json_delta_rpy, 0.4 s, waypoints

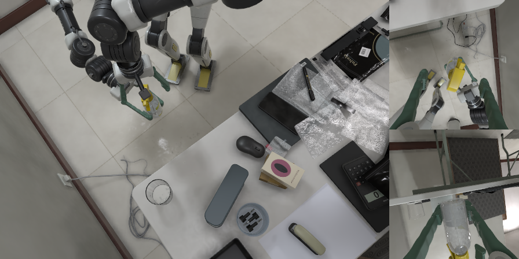R 574 90 24, 34 92 -21, -94 34 0, 49. L 574 90 167, -1 -1 -100, 53 -85 0, 124. Camera 906 405 985, -29 -15 -94, -28 96 -7

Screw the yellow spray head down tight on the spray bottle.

{"right": {"position": {"x": 0.3, "y": 0.0, "z": 0.1}, "rotation": {"roll": 0.0, "pitch": -0.3, "yaw": 0.1}, "grip": 0.34}, "left": {"position": {"x": 4.2, "y": 1.5, "z": 0.2}, "rotation": {"roll": 0.0, "pitch": 0.0, "yaw": 46.3}}}
